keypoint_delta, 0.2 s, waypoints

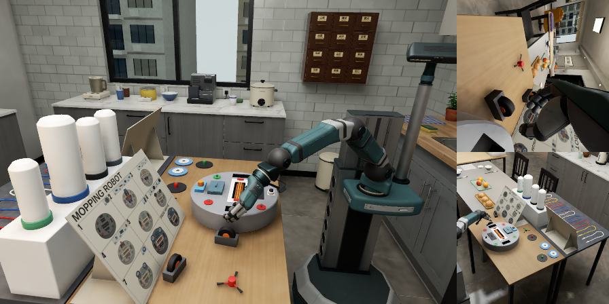R 17 524 784, -66 73 19, -28 -1 -96, 32, tips 15 23 124, 24 71 126, 7 70 125. Base. Camera 1495, 1 37 93, 100 -2 0

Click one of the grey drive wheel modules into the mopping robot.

R499515492493495503494495494t500500500i500500500m500500500 B500500500
